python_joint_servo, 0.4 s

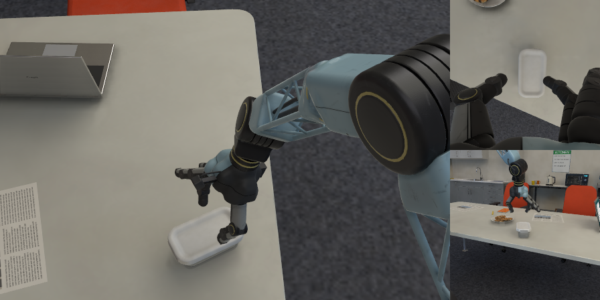R joints 13 40 -5 104 40 40 -28, 736 -99 918, 16 33 -93, 93 -36 4, 74, tips 0 -49 176, 30 122 160, 0 48 178, -30 125 157. Torso joints 523. Camera 271 344 1962, 43 -44 -79, -74 -68 -2
arm.servo_j([0.230, 0.690, -0.083, 1.820, 0.699, 0.691, -0.487])
arm.gripper.move(0.074)
arm.move_thumb(0.000, -0.049, 0.176)
arm.move_index(0.030, 0.122, 0.160)
arm.move_middle(0.000, 0.048, 0.178)
arm.move_ring(-0.030, 0.125, 0.157)
torso.move(0.523)

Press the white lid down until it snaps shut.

arm.servo_j([0.225, 0.574, -0.097, 1.906, 0.668, 0.725, -0.463])
arm.gripper.move(0.100)
arm.move_thumb(0.000, -0.062, 0.176)
arm.move_index(0.030, 0.126, 0.156)
arm.move_middle(0.000, 0.061, 0.178)
